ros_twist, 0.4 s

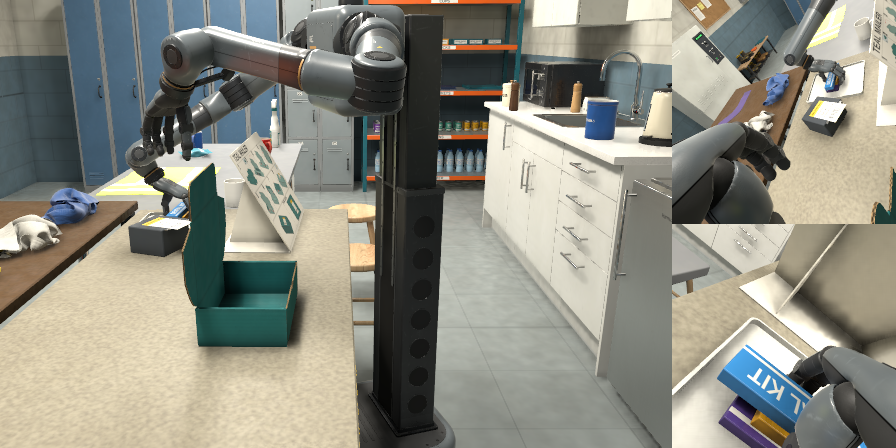R 468 -398 801, 0 0 -100, -94 34 0, 51, tips 17 13 124, 27 80 125, 6 81 124, -16 80 121. L 496 199 1111, -1 0 -100, -42 91 0, 69, tips 17 -4 123, 27 -89 124, 6 -89 124, -16 -90 121. Base. Camera 564 1477 1325, -29 -91 -29, -95 31 0

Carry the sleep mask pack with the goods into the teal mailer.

right_twist: {linear: {x: 0.008, y: 0.016, z: 0.086}, angular: {x: 0.00, y: 0.00, z: -0.15}}
right_gripper: {position: 0.036}
right_thumb: {thumb_x: 0.000, thumb_y: 0.000, thumb_z: 0.000}
right_index: {index_x: 0.000, index_y: 0.000, index_z: 0.000}
right_middle: {middle_x: 0.000, middle_y: 0.000, middle_z: 0.000}
right_ring: {ring_x: 0.000, ring_y: 0.000, ring_z: 0.000}
left_twist: {linear: {x: 0.000, y: 0.000, z: 0.000}, angular: {x: 0.00, y: 0.00, z: 0.00}}
left_gripper: {position: 0.069}
left_thumb: {thumb_x: 0.000, thumb_y: 0.000, thumb_z: 0.000}
left_index: {index_x: 0.000, index_y: 0.000, index_z: 0.000}
left_middle: {middle_x: 0.000, middle_y: 0.000, middle_z: 0.000}
left_ring: {ring_x: 0.000, ring_y: 0.000, ring_z: 0.000}
cmd_vel: {linear: {x: 0.000, y: 0.000}, angular: {z: 0.000}}
